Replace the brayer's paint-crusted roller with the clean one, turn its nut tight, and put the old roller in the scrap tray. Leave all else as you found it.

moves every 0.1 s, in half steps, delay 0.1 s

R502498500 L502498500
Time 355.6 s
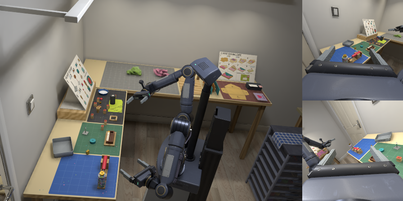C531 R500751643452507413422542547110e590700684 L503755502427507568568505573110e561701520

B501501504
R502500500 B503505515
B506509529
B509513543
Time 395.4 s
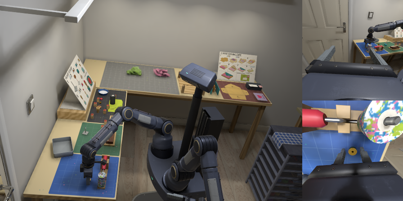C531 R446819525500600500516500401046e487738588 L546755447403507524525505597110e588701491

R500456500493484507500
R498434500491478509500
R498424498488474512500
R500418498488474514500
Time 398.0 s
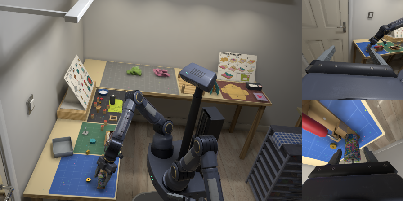C531 R464806516472590467576500435067e499716602 L546755447403507524525505597110e588701491

R502498502498500500460
R502498502498500500460
R502498502500500500490
R502498500500500500490
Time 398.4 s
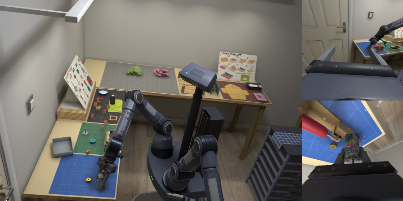C531 R464806516472590466576499435044e499716602 L546755447403507524525505597110e588701491

R500498500500500502490
hold
hold
hold
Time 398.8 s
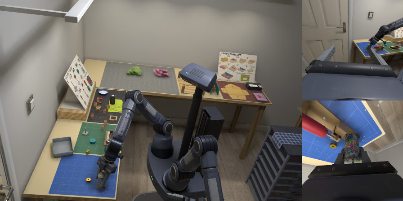C531 R464806516472590467576500435044e500716602 L546755447403507524525505597110e588701491

hold
R502498502498500500500
R502494502
R502476502498500500500
R502458502
R502442502
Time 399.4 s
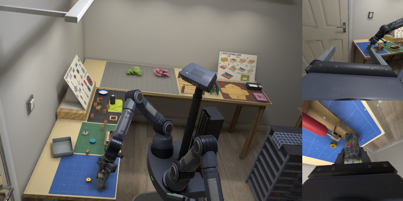C531 R464804516472590466576499435044e500715603 L546756447403507524525504597110e588701491

R499430504
R500422502
R500426502e507490519
R502430502
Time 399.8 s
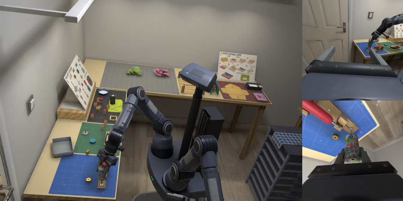C531 R464790516472590465576499435044e503712607 L546755447403507524525505597110e588701491

R502442502
R502464500
hold
hold
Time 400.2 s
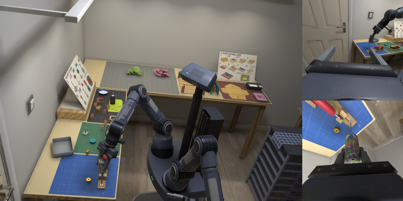C531 R464778516472590466576499435044e504710610 L546755447403507524525505597110e588701491

hold
hold
R485498518500502500500
R468498536500506500500
R450498551500512498500
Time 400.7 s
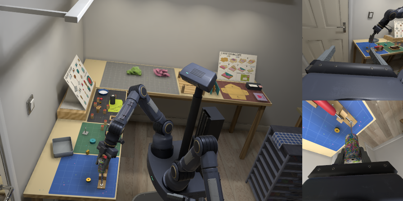C531 R462778518471590466575499434044e504710612 L546756447403507524525504597110e588701491

R438498563500514498500
R429498570500516498500
R426498572500516500500
R424498576502516500500
